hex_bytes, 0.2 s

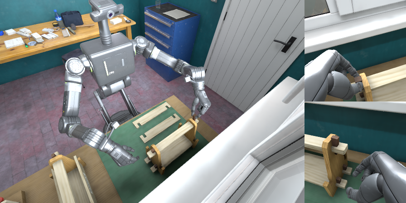R -78 725 282, 46 82 34, 60 0 -80, 14, tips 15 26 124, 16 68 125, 6 43 74, -10 40 66, -22 39 60. L 238 635 456, -30 87 -39, -63 13 77, 1, tips 16 -35 124, 16 -57 126, 7 -45 63, -10 -43 56, -22 -42 50. Base. Camera 880, 1 75 66, 100 -1 0

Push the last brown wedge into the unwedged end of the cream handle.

7FD805801800800800D8A8008008008008008008008008008008008008008008007E07C482E7157C377BFFF800800800800800800800800800800800800800800800800800800
